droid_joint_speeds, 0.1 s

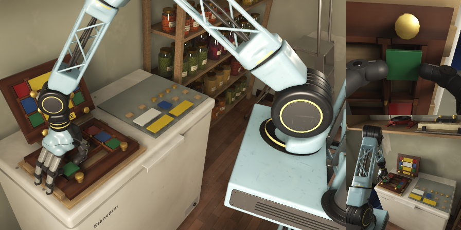R joints 0 48 17 104 -23 30 -42, 699 161 912, 1 3 -100, 27 96 3, 39, tips 0 -33 159, 30 95 176, 0 30 160, -30 95 176. Torso joints 620. Base. Camera 141 690 1649, 28 -76 -58, -93 -37 4

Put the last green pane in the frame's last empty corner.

[-0.01, 0.02, 0.00, -0.02, 0.00, 0.01, 0.00, 0.84, 0.000, 0.000, 0.000, 0.000, 0.000, 0.000, 0.000, 0.000, 0.000, 0.000, 0.000, 0.000, -0.001, 0.000, 0.000, 0.00]
